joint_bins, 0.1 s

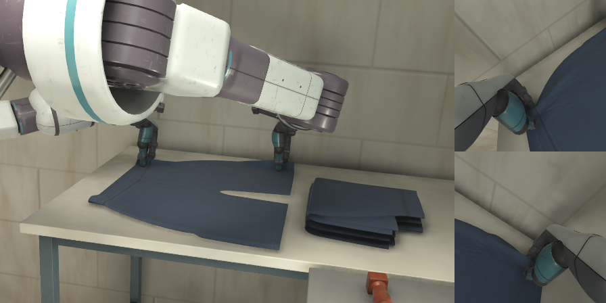R joints 98 27 -80 49 67 -46 18, 1016 -241 21, -2 1 -100, 99 13 -2, 11, tips 21 40 153, 30 73 155, 6 69 155. L joints 74 29 -50 88 25 -79 50, 859 141 22, -2 0 -100, -99 -14 2, 17, tips 22 -38 153, 30 -78 155, 6 -73 155. Torso joints 448. Base. Camera -570 -551 500, 92 28 -27, 31 -95 6

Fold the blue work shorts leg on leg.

128 129 128 129 128 128 129 4 128 129 128 128 127 128 128 126 128 128 128 128 128 128 128 128 14 128 127 128 128 130 128 128 129 128 128 128 128 128
